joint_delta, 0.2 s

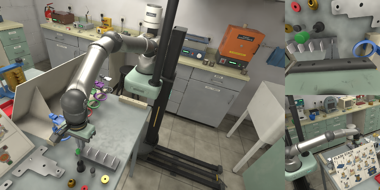R joints -69 70 44 51 -43 71 14, 87 698 50, 0 0 -100, 100 0 0, 1. Torso joints 568. Base. Camera -189 986 591, 18 -79 -58, -94 -32 14

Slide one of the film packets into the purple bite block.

R501493501501503506499499 B500500500
